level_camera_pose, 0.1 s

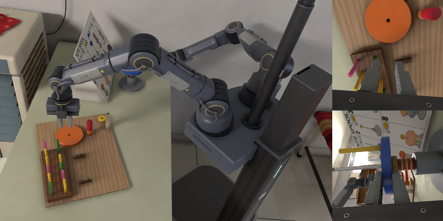R 18 990 1352, -87 0 -50, 0 100 1, 14. L -253 952 867, 1 100 0, 100 -1 7, 24. Base. Camera 1100, 10 69 72, 99 -14 0
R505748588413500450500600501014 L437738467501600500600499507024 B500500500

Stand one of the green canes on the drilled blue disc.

R505748588413500450500600501000 L431740458500600500599500514024
